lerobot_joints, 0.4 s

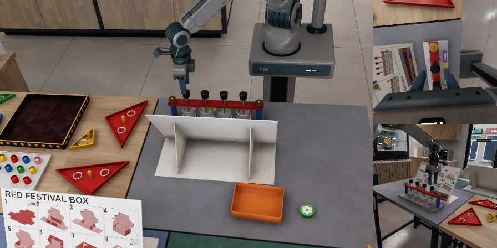R joints 17 32 -32 95 19 58 33, 460 -341 182, -1 0 -100, -100 -2 1, 46. Torso joints 527. Base. Camera 1676 5 1202, -69 -21 -69, -19 98 -10
{"j1.pos": 17.1, "j2.pos": 32.4, "j3.pos": -32.2, "j4.pos": 95.4, "j5.pos": 19.4, "j6.pos": 58.4, "j7.pos": 33.2, "grip.pos": 42, "t1.pos": 526.8, "forward.pos": 0.0, "left.pos": 0.0, "turn_left.pos": 0.0}

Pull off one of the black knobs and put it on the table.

{"j1.pos": 17.4, "j2.pos": 32.6, "j3.pos": -31.9, "j4.pos": 95.9, "j5.pos": 19.7, "j6.pos": 57.6, "j7.pos": 32.7, "grip.pos": 42, "t1.pos": 526.7, "forward.pos": 0.0, "left.pos": 0.0, "turn_left.pos": 0.0}
